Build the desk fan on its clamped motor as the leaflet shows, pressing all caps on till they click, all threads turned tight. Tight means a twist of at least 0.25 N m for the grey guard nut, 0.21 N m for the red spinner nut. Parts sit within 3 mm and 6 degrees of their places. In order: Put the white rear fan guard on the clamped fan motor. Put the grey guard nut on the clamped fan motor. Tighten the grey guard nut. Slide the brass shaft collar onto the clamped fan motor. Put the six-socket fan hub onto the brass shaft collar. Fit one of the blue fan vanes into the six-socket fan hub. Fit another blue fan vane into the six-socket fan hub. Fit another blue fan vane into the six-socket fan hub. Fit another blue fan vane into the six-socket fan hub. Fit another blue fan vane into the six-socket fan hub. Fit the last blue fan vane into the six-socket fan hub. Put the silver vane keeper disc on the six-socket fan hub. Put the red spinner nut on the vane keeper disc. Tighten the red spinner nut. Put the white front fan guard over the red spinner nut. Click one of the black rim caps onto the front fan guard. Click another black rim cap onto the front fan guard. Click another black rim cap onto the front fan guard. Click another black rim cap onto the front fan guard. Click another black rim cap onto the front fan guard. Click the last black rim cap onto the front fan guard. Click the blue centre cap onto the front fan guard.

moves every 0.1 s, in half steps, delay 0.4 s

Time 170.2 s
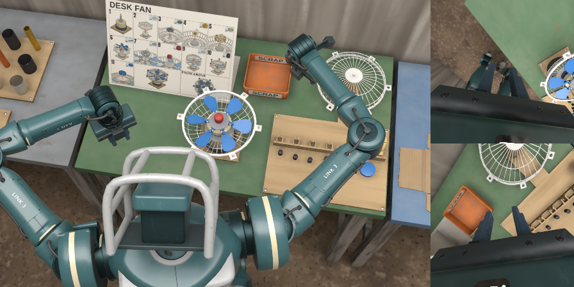C564 R563847473520595523573501432038e581794392 L422836413499600500588501548029e359774372

R595546547512478492500
R578552540512480492500
R550548527509486495500
R518540513
R502524506502498499500
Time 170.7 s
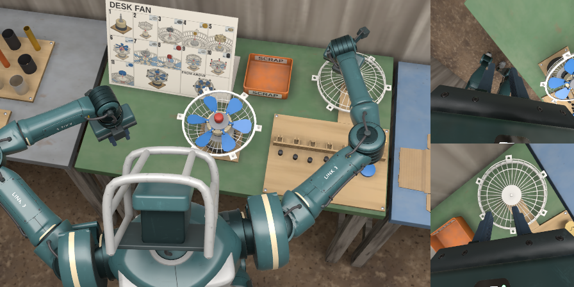C564 R592856487521591536586500449038e581799392 L422836413499600500588501548029e359774372

hold
hold
hold
R498516501501500502486
R500532500
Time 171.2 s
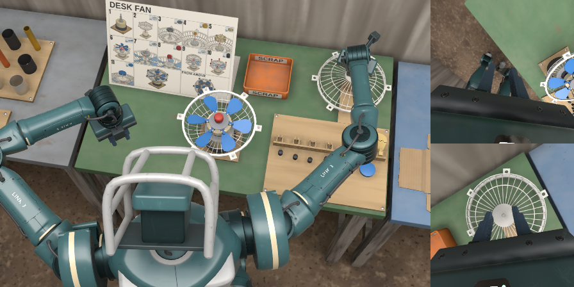C564 R599865490521589541589500455038e579804394 L422836413499600500588501548029e359774372

R500536500501500502500
R498530501
R498516501
hold
hold
R500500500502500499476
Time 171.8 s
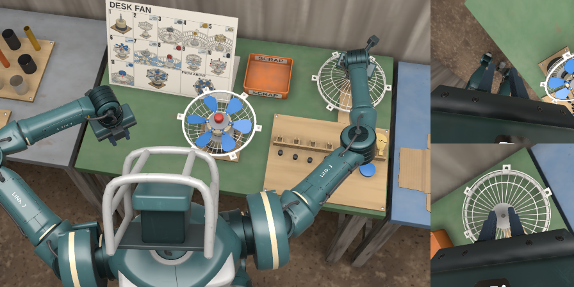C564 R599871490520589541589501455024e578807395 L422836413499600500588501548029e359774372

hold
hold
hold
hold
hold
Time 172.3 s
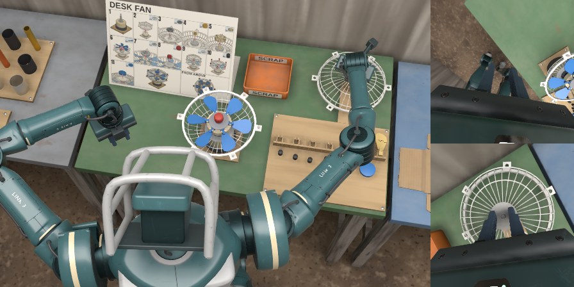C564 R599872490520589542589501455015e578807395 L422836413499600500588501548029e359774372

R500496500
R500474500
R496448499500498500500
R474424491500492500500
R448412480500486500500
R419420465501478502500e537462454
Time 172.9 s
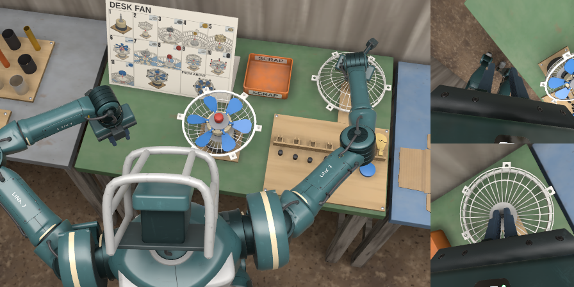C564 R599870490520589542589501455008e579806394 L422836413499600500588501548029e359774372

R400434456499470502500
R390448451498468501500
R385454450500468500500
R383458449500468500500
R381462449498468501500
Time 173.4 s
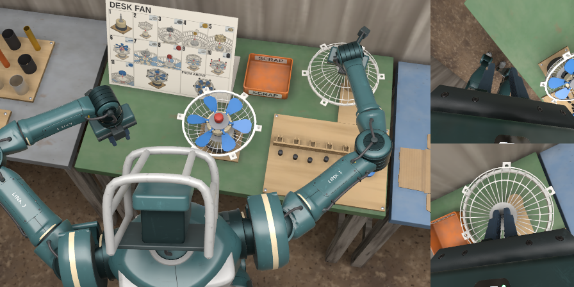C564 R583850484513589545595501470008e586797385 L422836413499600500588501548029e359774372

R380466448498468501500e501486496
R380470448500468500500e498486501
R378472446501468502500e491486511
R378476446499468502500e488486516
R377480444498468501500e482484524
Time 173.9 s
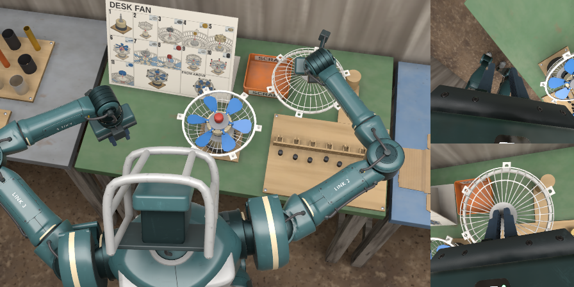C564 R552839470500589546600500499008e590795380 L422836413499600500588501548029e359774372

R377482444500468500500e475480530
R377488444500466500500
R377496444500468500500
R382510445498468501500
R394522450499470502500
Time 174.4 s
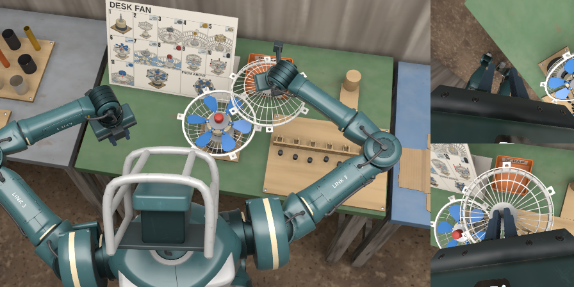C564 R520833456487588545596500528008e586791385 L422836413499600500588501548029e360774372

R423536464501478502500
R456542477500486500500e479504521
R483532491
R495514497
R500506500
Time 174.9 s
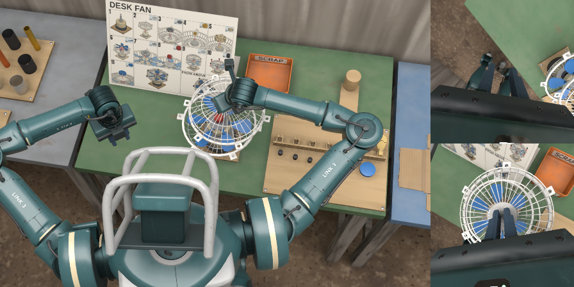C564 R492837443476588540585500552008e576789396 L422836413499600500588501548029e360774372

hold
hold
hold
R500500500
R501504502501500502500
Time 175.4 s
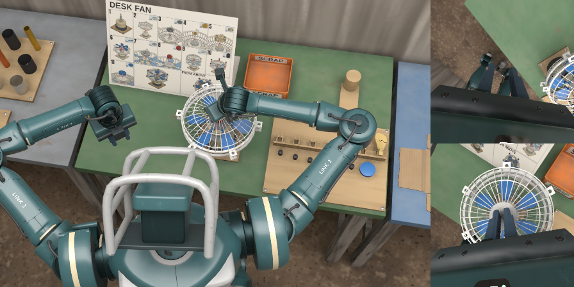C564 R489842441475589539584500555008e574790397 L422836413499600500588501548029e359774372

R499508502
R501510502
R500510500
R500508500
R499508498
R500510500
R500510500
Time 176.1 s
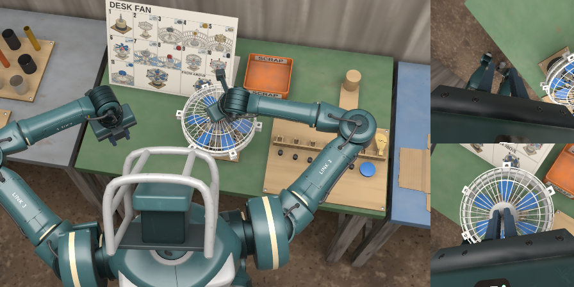C564 R489844442474588539584501555008e575791397 L422836413499600500588501548029e359774372

R500508500
R499506498
hold
R500500500
hold
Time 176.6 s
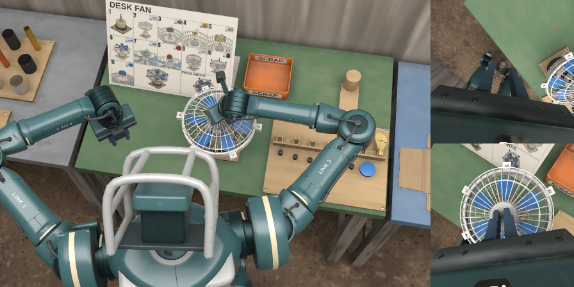C564 R489847442474588539584501555008e575792398 L422836413499600500588501548029e359774372

hold
R500500500500500500519
hold
hold
hold
hold
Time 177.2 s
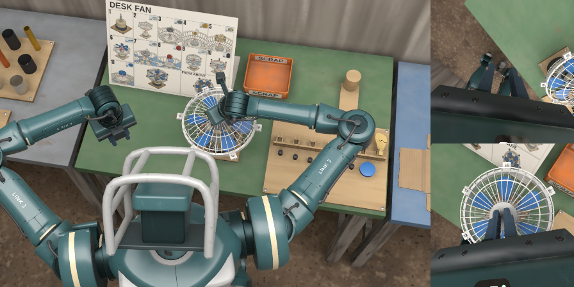C564 R489847442474588539584500555010e574792398 L422836413499600500588501548029e359774372

hold
R508492498
R519478494
R549476488497494497500
R587492479492486494500
R614508469489480491500
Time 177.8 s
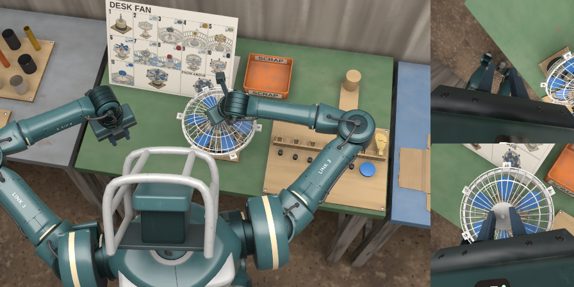C564 R489847442474588539584500555027e575792397 L422836413499600500588501548029e359774372

R623518466486478489500
R623524466486478489500
R624528468488478487500
R624532468488478487500
R624534468488478487500
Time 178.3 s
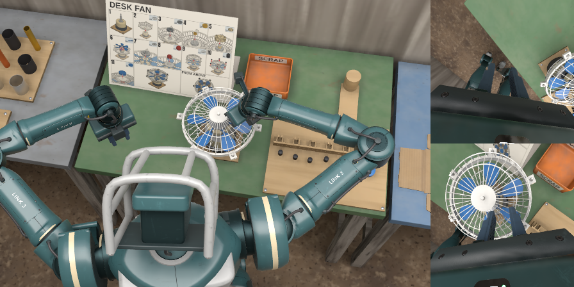C564 R510845436475592531577500564027e590796380 L422836413499600500588501548029e359774372

R624536468489478484500
R623538466489478484500
R622540468491478484500
R620544469491478484500e506516450
R618548470491478484500e502516458
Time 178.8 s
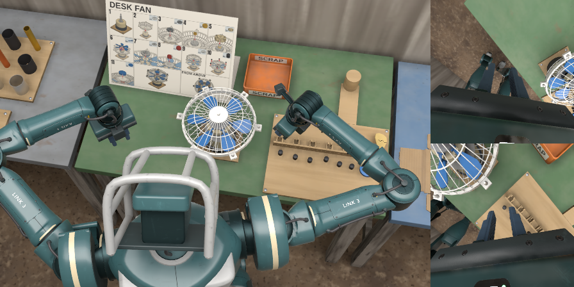C564 R543853427480597515563501578027e599803357 L422836413500600500588500548029e359774372

R616552470491476484500e501510462
R607560473494478485500e501502475
R593568477494480485500e500502485
R568566482496484487500
R535552492
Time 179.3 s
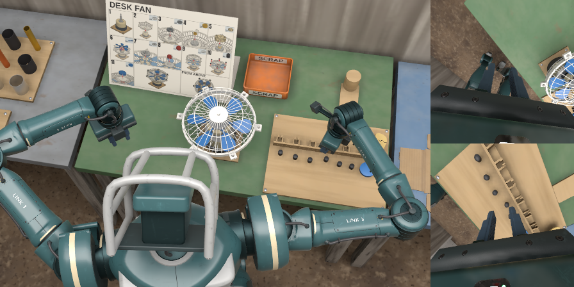C564 R575865419491599504545500589027e601806344 L422836413500600500588500548029e359774372

R512534497499496496500
R502516501
hold
hold
hold
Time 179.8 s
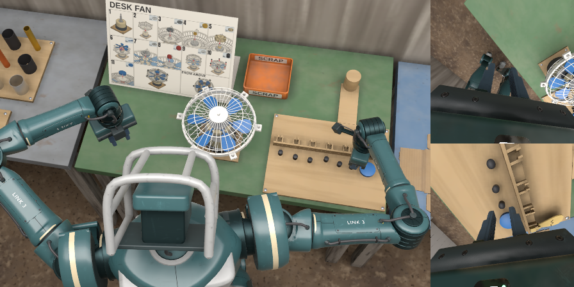C564 R593881414500600500533500594027e601806343 L422836413499600500588501548029e359774372

R498512499502502501500
R496526499
R498530499
R500524500
R500514500
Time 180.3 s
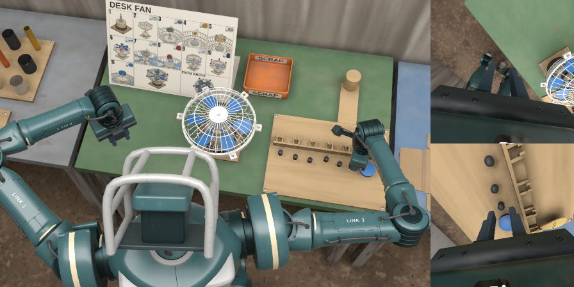C564 R593883414500600500533500595027e601806343 L422836413499600500588501548029e359774372

hold
hold
hold
R500500500500500500473
hold
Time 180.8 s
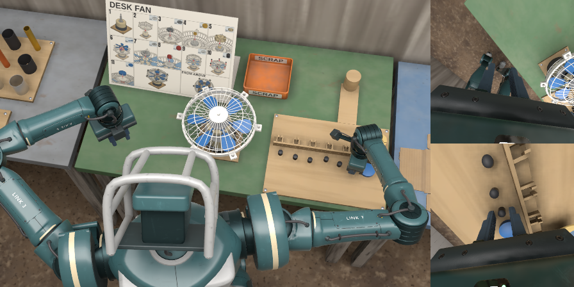C564 R592888414500600500533500594027e601806345 L422836413499600500588501548029e359774372

hold
hold
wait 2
R498488501
R494466502
R477444507500498500500
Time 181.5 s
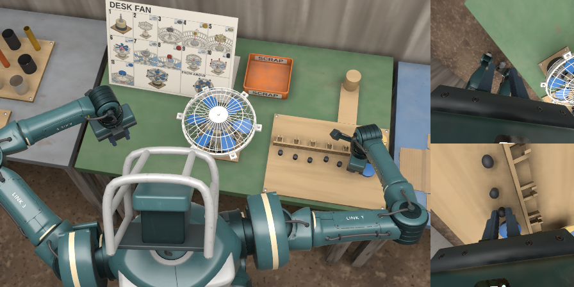C564 R592888414500600500533500594014e601806345 L422836413499600500588501548029e359774372

R450426515498496501500
R426422524498494501500
R408428529500492500500
R398438530500492500500
R394446531501494502500
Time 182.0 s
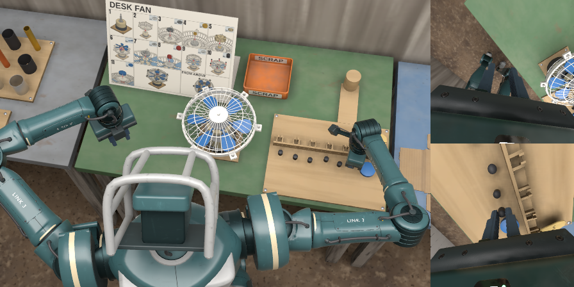C564 R587877416500600500532500595014e601805344 L422836413499600500588501548029e359774372

R393452531499494502500
R391458532498494501500
R387462533500494500500e468472589
R386466531501494502500e461466588
R389470533501494502500e453466589
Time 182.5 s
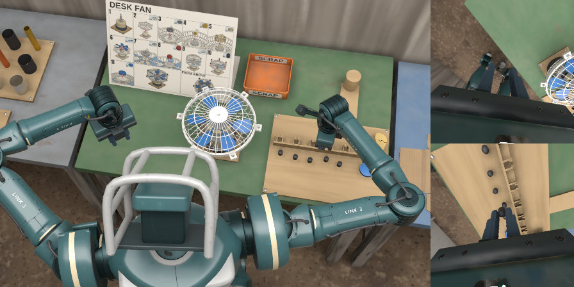C564 R561860424500600500525500597014e599803359 L422836413499600500588501548029e360774372

R393478531500494500500
R410492526500494500500
R438508516
R467516508501498502500
R487514504
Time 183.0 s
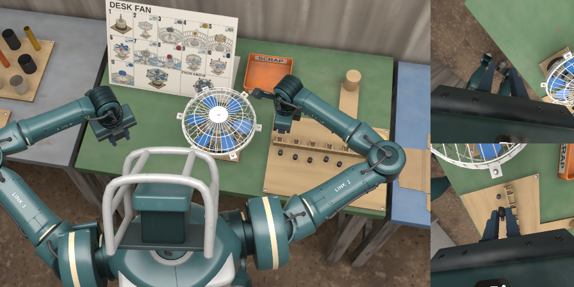C564 R531851432500600500520500598014e587795384 L422836413499600500588501548029e360774372

R499508502
hold
hold
hold
R498502501
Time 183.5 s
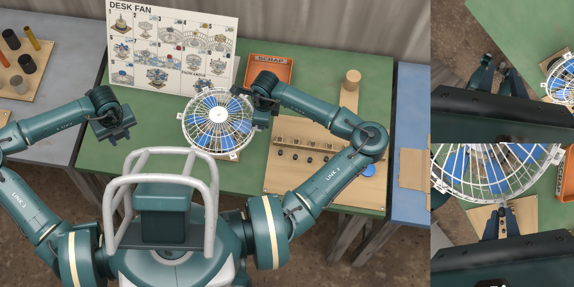C564 R522854435500600500518500598014e582794391 L422836413499600500588501548029e360774372

R494506500
R492508500
R496508501
R498510501
R500510500
R500510500
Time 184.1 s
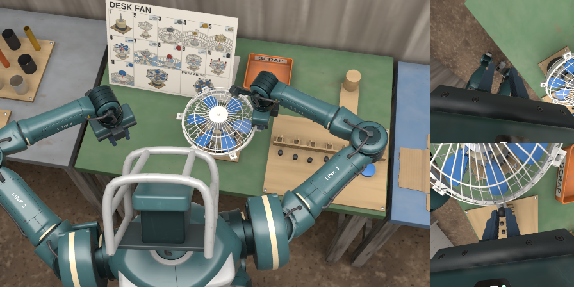C564 R521855435500600500518500598014e581795391 L422836413499600500588501548029e359774372

R500510500
R500510500
R500510500
R500514500
R502518499
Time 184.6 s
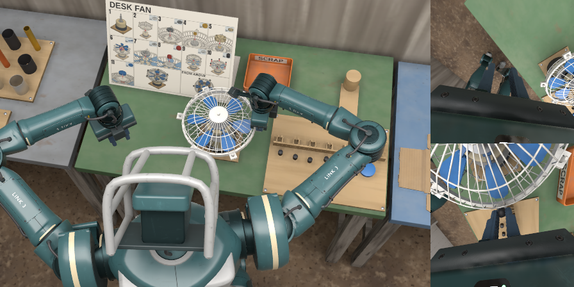C564 R521858435500600500518500598014e581796392 L422836413499600500588501548029e359774372

R500520500500500500500
R502522499
R502524499
R502526499
R501502502500500500500
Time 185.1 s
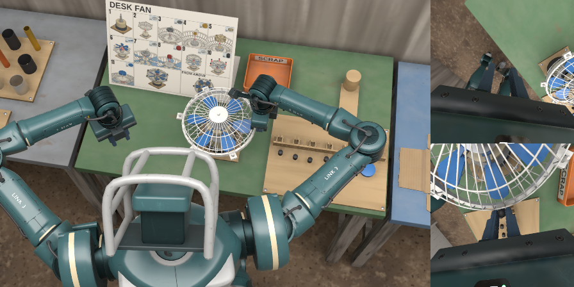C564 R521859435500600501518499598014e581796392 L422836413499600500588500548029e359774372

hold
R500502500
hold
hold
hold
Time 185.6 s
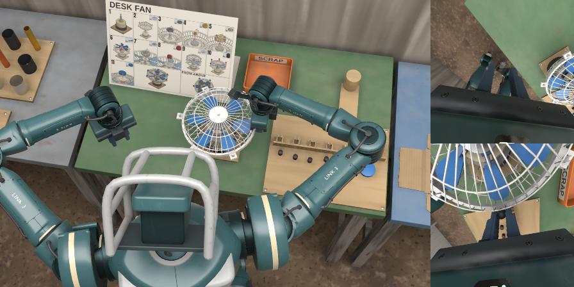C564 R520859435500600500518500598014e581796392 L422837413499600500588501548029e359774372

R502498499
R502496499
R502494499
hold
hold
R500500500
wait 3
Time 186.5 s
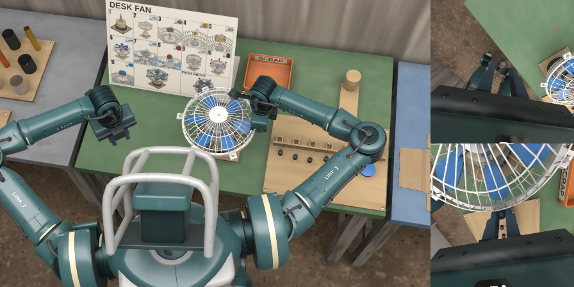C564 R520859435499600501518500598014e581797391 L422836413499600500588501548029e359774372

R500500500500500500513
hold
hold
hold
R504492499
R515472496
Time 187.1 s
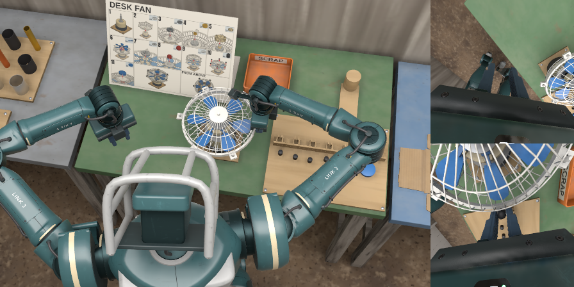C564 R521859435500600501518500598026e581797391 L422836413499600500588501548029e359774372

R538464489500504500500
R577482478499514498500
R609506468498520499500
R623520464498522501500
R620528463500522500500
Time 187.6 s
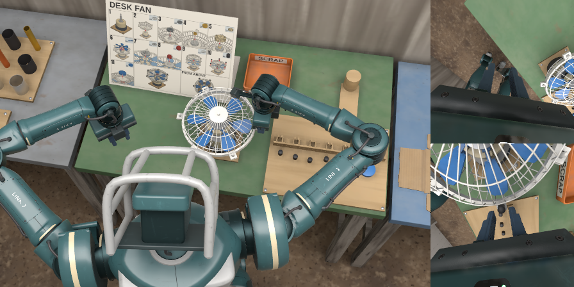C564 R524855434500600501519499598027e584796388 L422836413499600500588501548029e359774372

R618534463499522498500
R618542463499522498500
R617548466499522498500
R609556466498522499500
R593564471498520499500
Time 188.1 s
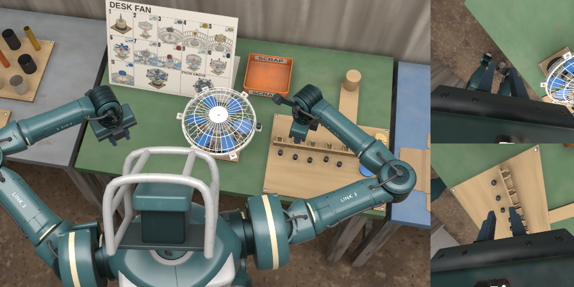C564 R555860425500600500538500592027e598802363 L422836413500600500588500548029e359774372

R571566479500516500500e501508468
R540558488e499508488
R515540496499504498500e500504500
R504518499
R500506500500500500500
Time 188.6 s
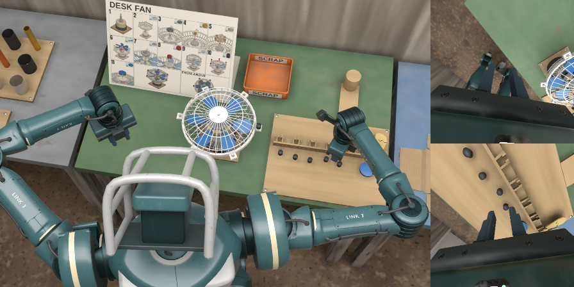C564 R582876417500600499555501584027e601805347 L422836413499600500588501548029e359774372

hold
hold
R498514501502500499500
R498528501
R498532501
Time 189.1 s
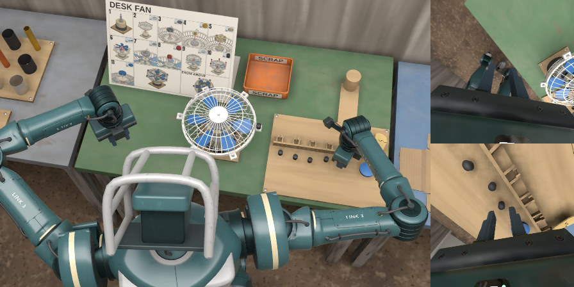C564 R584881416500600499556501583027e601805347 L422836413499600500588501548029e359774372

R500528500
R499516498
hold
R500500500
hold
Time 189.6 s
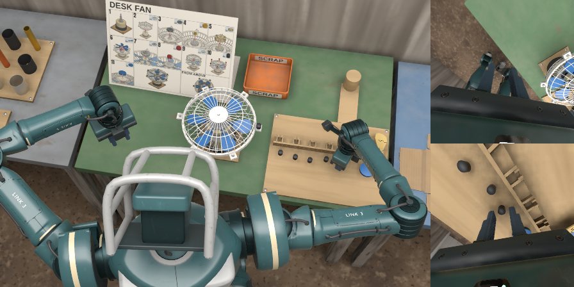C564 R583887416500600500556500583027e601805349 L422836413499600500588501548029e359774372

hold
hold
R500500500500500500473
hold
hold
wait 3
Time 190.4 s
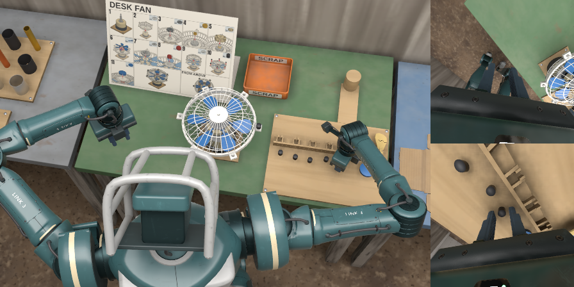C564 R583888416500600500556500583023e601805349 L422836413499600500588501548029e359774372

R498486499
R492462500500502500500
R469438501500510500500
R436424496500518500500
R408422493500524500500
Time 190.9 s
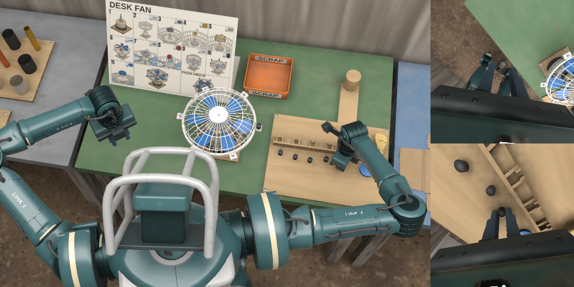C564 R583887416500600500556500583014e601805348 L422836413499600500588501548029e359774372

R392430494500526500500
R383442493499528502500
R381450491499528502500
R377454492498526501500
R374458491498526501500e472476589
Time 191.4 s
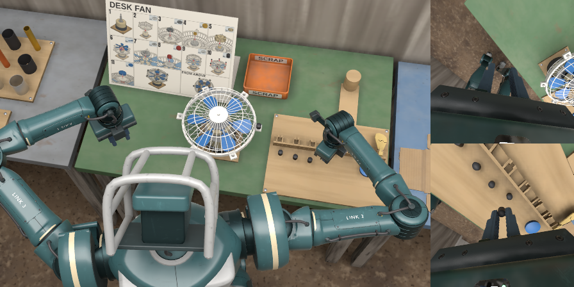C564 R565868415501600501569499572014e601804350 L422836413499600500588501548029e359774372

R374462491499528502500e460470599
R374466491501528502500e451462602
R374474489501526502500
R376478490499526502500
R391490492499522502500 L500500500
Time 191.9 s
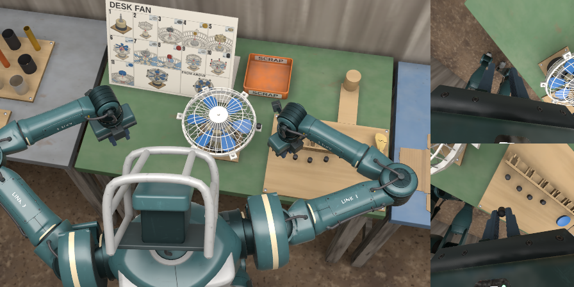C564 R532856413501600500585500553014e594799372 L422836413499600500588501548029e360774372

R421506494501516502500
R455514496
R481514499501504502500
R496510501
hold
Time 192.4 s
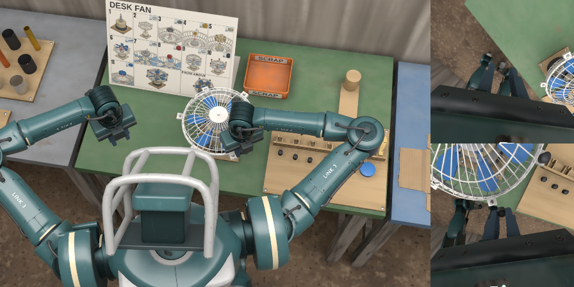C564 R503852410501600500594499535014e576792396 L422836413499600500588501548029e360774372

hold
hold
R501502502499500498500
R501506504498498499500
R502508506498498499500
R501510504
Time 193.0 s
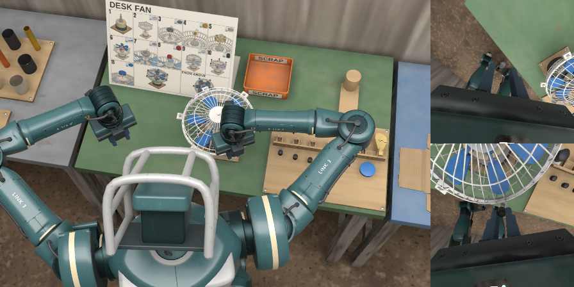C564 R501854410500600500594500533014e574793398 L422836413499600500588501548029e359774372

R501510502
R500510500
R500510500
R500510500
R500510500
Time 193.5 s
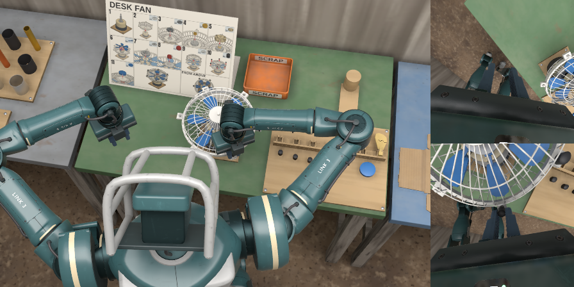C564 R501856411501600499594500534014e574794398 L422836413499600500588501548029e359774372

R500510500
R500512500
R500516500
R500520500
R502522499
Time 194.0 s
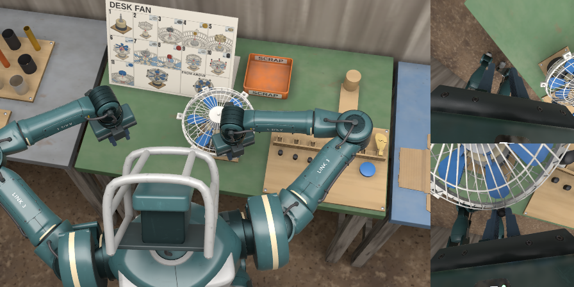C564 R501858411501600499594500534014e574795399 L422836413499600500588501548029e359774372

R500498500
hold
hold
hold
hold
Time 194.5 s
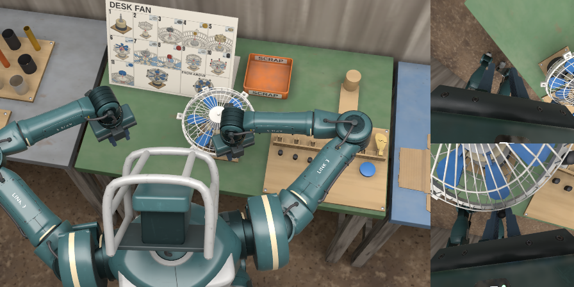C564 R501859411500600500594500534015e574795399 L422836413499600500588501548029e359774372

hold
R499490498
R499488498
R500486500
hold
R500490500
hold
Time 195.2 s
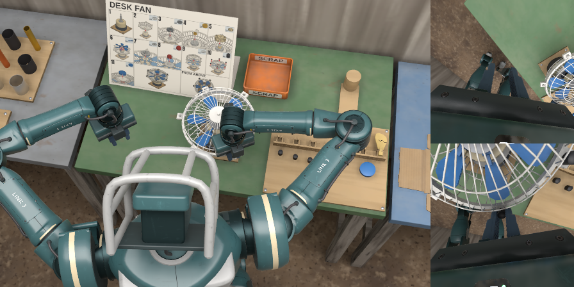C564 R501859411501600499594500534014e574795399 L422836414499600500588501548029e359774372

R500500500500500500500
hold
hold
hold
hold
hold
